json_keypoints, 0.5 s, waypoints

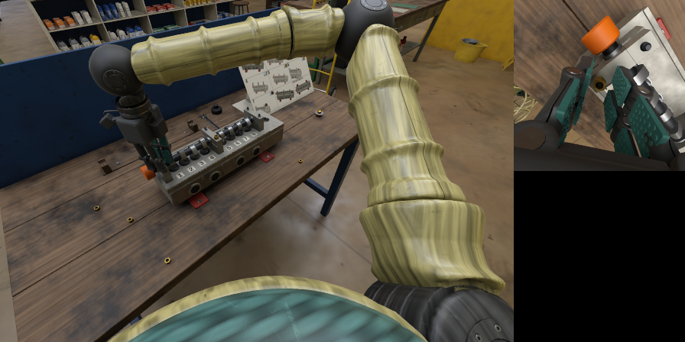R 599 48 175, 1 0 -100, 80 -59 1, 24. Base. Camera 124 -31 571, 63 -26 -73, -38 -92 0
{"arm": {"points": [598.0, 48.3, 295.1, 581.5, 61.4, 174.9, 616.9, 35.2, 175.3]}, "base": [0.0, 0.0, 0.000]}

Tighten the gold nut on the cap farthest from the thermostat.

{"arm": {"points": [598.1, 48.7, 295.7, 591.2, 54.6, 175.6, 607.3, 42.7, 175.8]}, "base": [0.3, 0.1, 0.000]}
